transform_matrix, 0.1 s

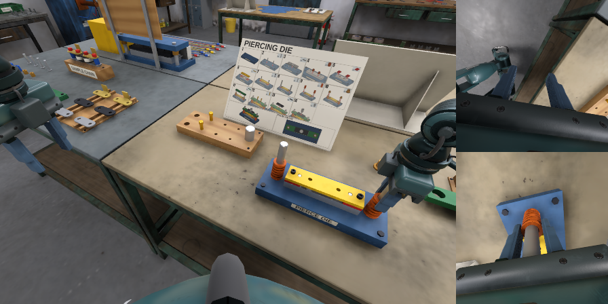R 377 -346 86, 0 0 -100, -87 49 0, 33. L 390 330 213, -1 0 -100, 96 -27 -1, 51. Base. Head 0 43. Camera 112 0 479, 73 0 -68, 0 -100 0
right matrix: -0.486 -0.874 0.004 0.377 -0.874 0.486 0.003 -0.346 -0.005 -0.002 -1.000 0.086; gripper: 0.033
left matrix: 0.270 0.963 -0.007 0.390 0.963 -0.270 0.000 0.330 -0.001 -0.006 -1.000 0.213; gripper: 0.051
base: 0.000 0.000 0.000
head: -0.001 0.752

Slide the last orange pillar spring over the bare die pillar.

right matrix: -0.486 -0.874 0.004 0.377 -0.874 0.486 0.004 -0.346 -0.005 -0.002 -1.000 0.083; gripper: 0.050
left matrix: 0.269 0.963 -0.007 0.391 0.963 -0.269 0.000 0.330 -0.002 -0.007 -1.000 0.213
